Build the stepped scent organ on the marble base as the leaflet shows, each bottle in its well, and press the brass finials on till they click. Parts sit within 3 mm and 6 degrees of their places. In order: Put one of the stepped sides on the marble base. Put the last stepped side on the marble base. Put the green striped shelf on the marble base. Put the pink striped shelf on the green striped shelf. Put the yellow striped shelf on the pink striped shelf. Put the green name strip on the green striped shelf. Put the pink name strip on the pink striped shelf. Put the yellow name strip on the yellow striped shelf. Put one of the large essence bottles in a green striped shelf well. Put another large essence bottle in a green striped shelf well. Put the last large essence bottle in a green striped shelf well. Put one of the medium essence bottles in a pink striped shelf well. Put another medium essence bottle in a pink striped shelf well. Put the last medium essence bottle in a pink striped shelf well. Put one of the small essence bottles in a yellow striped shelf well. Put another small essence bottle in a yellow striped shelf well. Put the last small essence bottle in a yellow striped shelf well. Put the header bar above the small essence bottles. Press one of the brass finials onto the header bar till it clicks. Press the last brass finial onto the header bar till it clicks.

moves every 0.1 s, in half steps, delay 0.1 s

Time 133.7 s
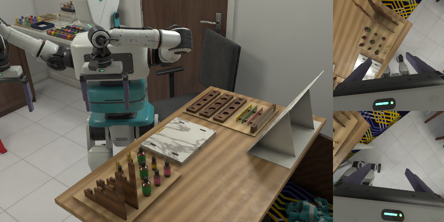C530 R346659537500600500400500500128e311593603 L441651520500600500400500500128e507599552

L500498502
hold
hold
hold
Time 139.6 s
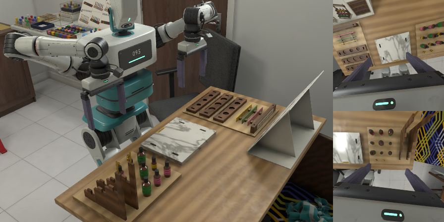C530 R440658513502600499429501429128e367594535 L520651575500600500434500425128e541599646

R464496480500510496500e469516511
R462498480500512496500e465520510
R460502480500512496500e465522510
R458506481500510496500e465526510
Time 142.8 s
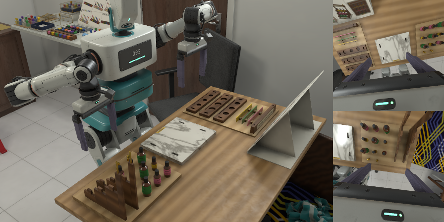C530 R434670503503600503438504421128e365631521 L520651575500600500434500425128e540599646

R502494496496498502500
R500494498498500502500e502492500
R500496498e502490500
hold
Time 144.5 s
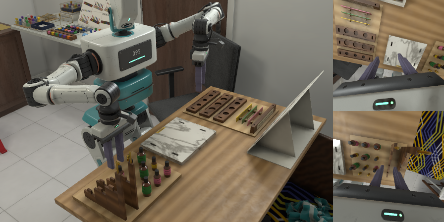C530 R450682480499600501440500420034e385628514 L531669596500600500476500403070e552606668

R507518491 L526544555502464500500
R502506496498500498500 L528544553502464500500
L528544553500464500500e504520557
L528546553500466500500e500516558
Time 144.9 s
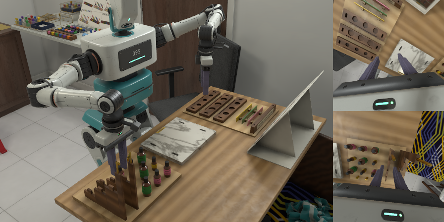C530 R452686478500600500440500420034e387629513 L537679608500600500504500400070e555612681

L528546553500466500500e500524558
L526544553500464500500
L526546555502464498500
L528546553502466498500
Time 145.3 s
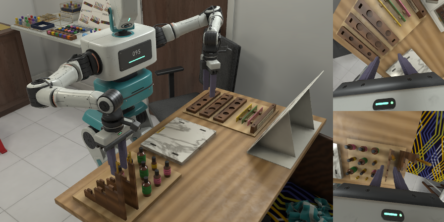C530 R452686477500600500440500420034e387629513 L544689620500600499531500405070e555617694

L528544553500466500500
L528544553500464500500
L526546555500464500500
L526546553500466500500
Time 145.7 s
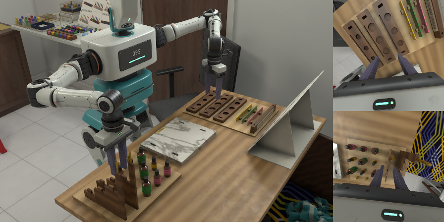C530 R452686478500600500440500420034e387629513 L550699632500600500556500417070e553624707

L529544551502466500500
L527542549502468498500
L520542538500476498500
L512536523500486500500
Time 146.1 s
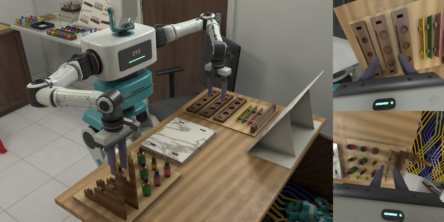C530 R452686478500600500440500420034e387629513 L556710643500600500575500434070e549631717

L505522513
L502506502
hold
hold
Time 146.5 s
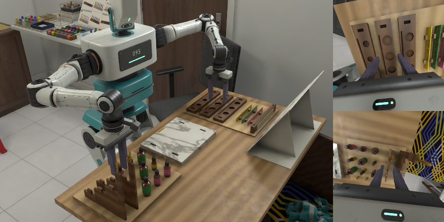C530 R452686477500600500440500420034e387629513 L558715647500600500579500439070e548633720

hold
hold
R498520502
R496542502
R496556500 L500500500
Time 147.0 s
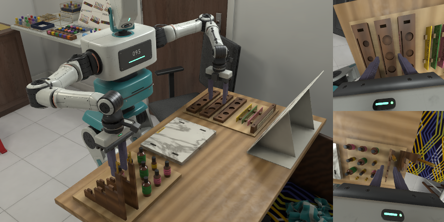C530 R452689478500600500440500420034e387629513 L558715647500600500579500439070e548633719

R500560500
R500550500
R500532500
R500516500
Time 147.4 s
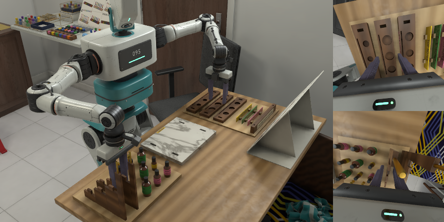C530 R452701478500600500440500420034e386633513 L558715647500600500579500439070e548633720

hold
hold
R500498500500500500466
hold
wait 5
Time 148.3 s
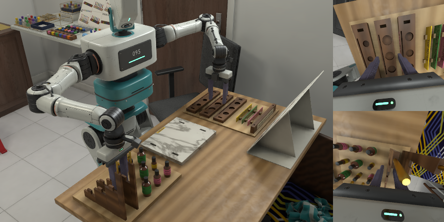C530 R452702478500600500440500420034e385634513 L558715647500600500579500439070e548633720

hold
hold
hold
hold
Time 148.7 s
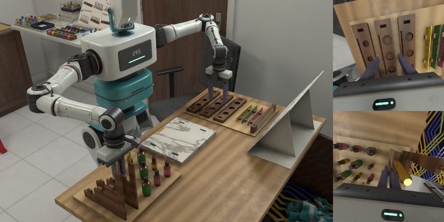C530 R452702478500600500440500420008e386634513 L558715647500600500579500439070e548633720

hold
R502478500
R504454504
R514432520
R524418537e512466501
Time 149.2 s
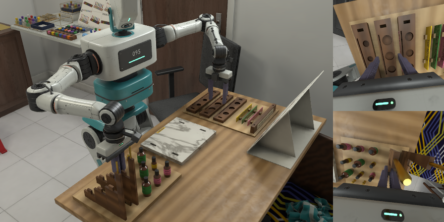C530 R452695479500600500440500420008e386633513 L558715647500600500579500439070e548633720

R529414545 Le500494498
R535422552
R543448565
R552476578
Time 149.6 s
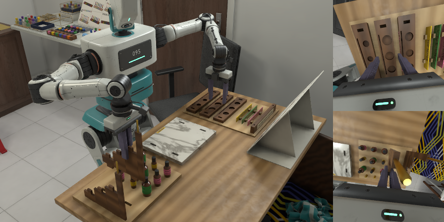C530 R460678489500600500440500420008e389625513 L558714647500600500579500439070e548632719

R557490585
R559498589
R559500589
R559500589
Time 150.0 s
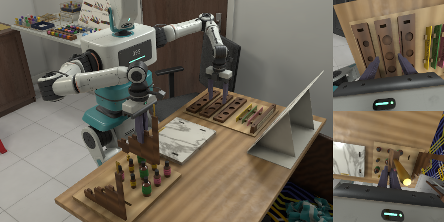C530 R473676508500600500440499420008e398623513 L558715647500600500579500439070e548632719

R559504587e558484506
R557506587
R557510587
R559518587
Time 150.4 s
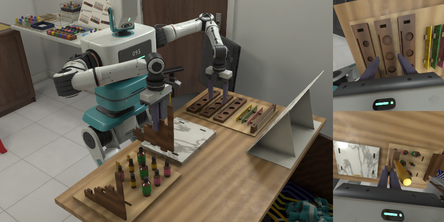C530 R486677528500600500440500420008e411620514 L558715647500600500579500439070e548632719

R557520587
R557520587
R557520587e573494530
R557520587
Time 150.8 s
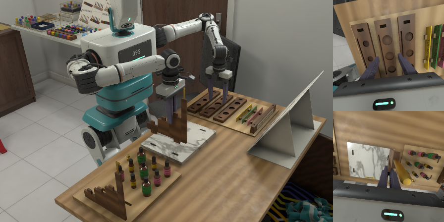C530 R499681547499600500440500420008e428620518 L558715647500600500579500439070e548632719

R557520585
R557520585
R557520587
R557520587
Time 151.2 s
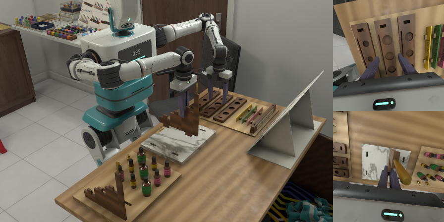C530 R512686566499600500440499420008e445620527 L558715647500600500579500439070e548632719

R557520585
R553520582
R545520569
R535520552
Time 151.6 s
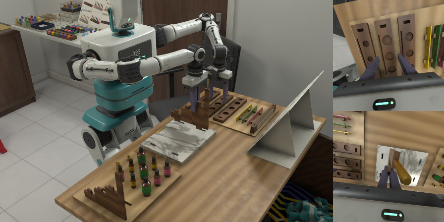C530 R525691585499600500440499420008e461623541 L558715647500600500579500439070e548632719

R521520528
R509520511
R502512502
hold
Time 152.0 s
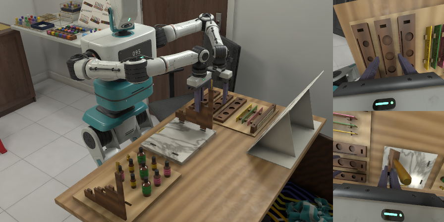C530 R529695590500600500440500420008e467625548 L558715647500600500579500439070e548632719

hold
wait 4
R500504502
R500510502
R500512502
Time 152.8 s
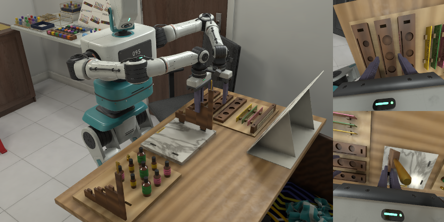C530 R529696590500600500440500420008e467626548 L558715647500600500579500439070e548632719

R500510502
R500508500
R500506500
R500504500
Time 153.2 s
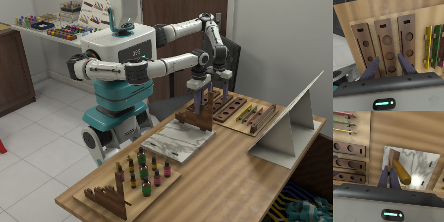C530 R529698590500600500440500420008e467627548 L558715647500600500579500439070e548632719

hold
hold
hold
R500506500
R500512500
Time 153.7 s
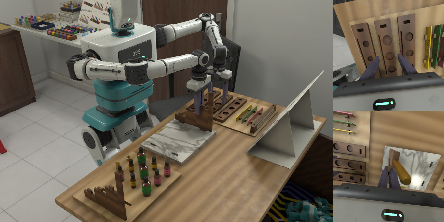C530 R529699590500600500440500420008e467627548 L558715647500600500579500439070e548632719

R500510500
R498506500500502500514
hold
R500502500500500500500
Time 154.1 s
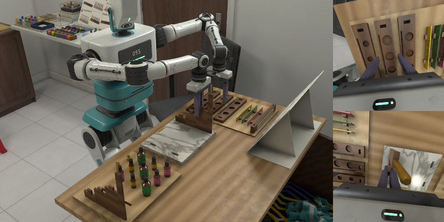C530 R528701590500600500439500420008e467628548 L558715647500600500579500439070e548632719

hold
hold
hold
hold
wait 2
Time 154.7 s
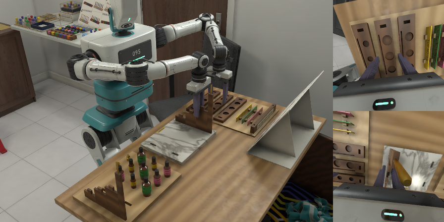C530 R528701590500600500440500420022e467628548 L558715647500600500579500439070e548632719

hold
R500478500
R500452500500500500512e498470504
R498434498e494458503
R495432491
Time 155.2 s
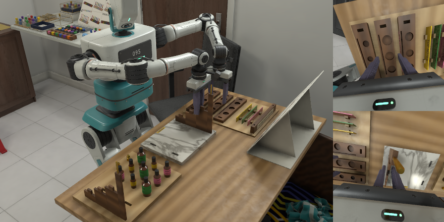C530 R528696590500600500440500420022e467625548 L558715647500600500579500439070e548632719

R481452470
R465476448498500498500
R451492428498502498500
R445498416498502498500
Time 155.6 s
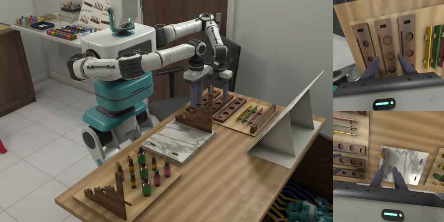C530 R524685584501600499440500420034e461619542 L558715647500600500579500439070e548632719

R441500409496502498500
R441498409
R441498411498502500500
R441500411496502498500
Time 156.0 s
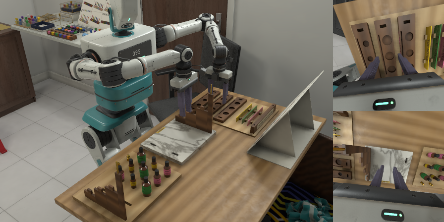C530 R511685565504600498438500421034e445619527 L558715647500600500579500439070e548632719

R441500409
R441498409496502500500e415500465
R441498411496502498500
R441498411
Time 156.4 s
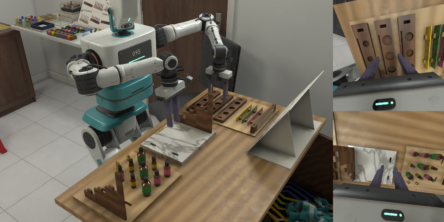C530 R498685545506600495437500422034e425620517 L558715647500600500579500439070e548632719

R439500411498502498500
R441500409496502498500
R441498409
R441498411496502500500e426510498
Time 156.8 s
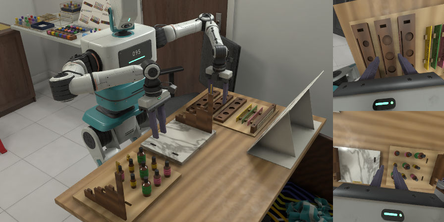C530 R484684525509599494437501423034e405624513 L558715647500600500579500439070e548632719

R441498411496502498500e427510502
R441498409496502498500e435512505
R441498409496502498500e441512508
R441498411496502498500e443512510
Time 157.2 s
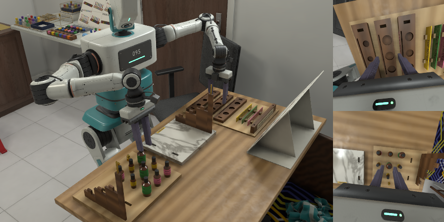C530 R471684505510599492436500423034e389627513 L558715647500600500579500439070e548632719

R441498411496502498500e451508511
R441500411496502498500
R443500411496502498500
R445498414496502498500
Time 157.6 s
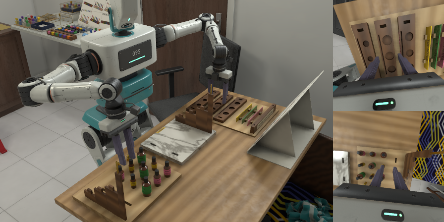C530 R457684485513599490435500424034e378629516 L558715647500600500579500439070e548632719

R452498426496502498500
R460502441
R474510459
R483516472
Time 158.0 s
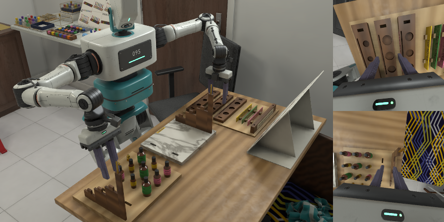C530 R446684469515598488434501425034e374631517 L558715647500600500579500439070e548632719

R492512485498502500500
hold
R500498500498500500500
hold
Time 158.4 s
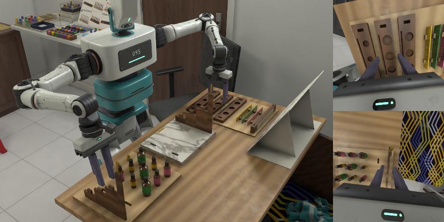C530 R444686465515598487434500425034e374632517 L558715647500600500579500439070e548632719

R500500500
hold
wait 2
R500520502
R500542502500498500500
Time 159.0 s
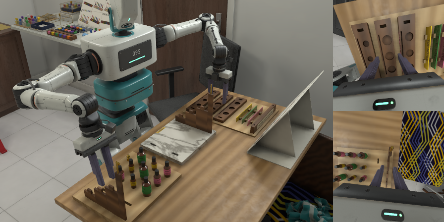C530 R444686465515598487434500425034e373632517 L558715647500600500579500439070e548632719

R500556500
R500560498
R500550500
R500534500
